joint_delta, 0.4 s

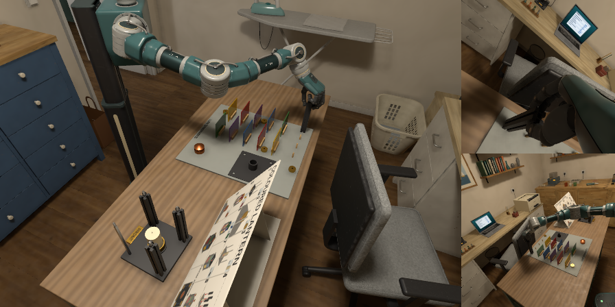R joints 76 35 -71 62 43 -75 60, 741 -270 150, 0 0 -100, 85 -52 0, 21, tips 15 27 124, 24 62 126, 6 64 126, -10 40 66, -21 39 59. Torso joints 740. Base. Camera 286 -1146 769, 11 71 -70, 99 -13 2

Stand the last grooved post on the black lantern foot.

R500500500499500500499483t500507499i500493499m500495500r500500500l500500500 B500500500
